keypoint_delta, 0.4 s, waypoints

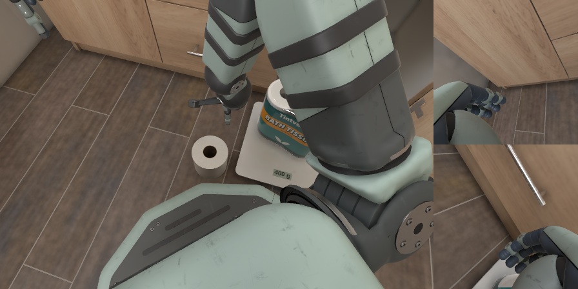R 36 561 362, 1 99 -15, 15 14 98, 50, tips 13 6 105, 17 68 105, 4 69 105, -10 71 102. L -268 240 331, 18 98 1, 45 -7 -89, 81, tips 13 10 103, 18 -89 104, 3 -89 105, -11 -90 102. Camera 763, 0 91 42, 100 0 0

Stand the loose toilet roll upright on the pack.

R441574469521497492506500502t500502500i500502500m499502500r500500500 L500500500
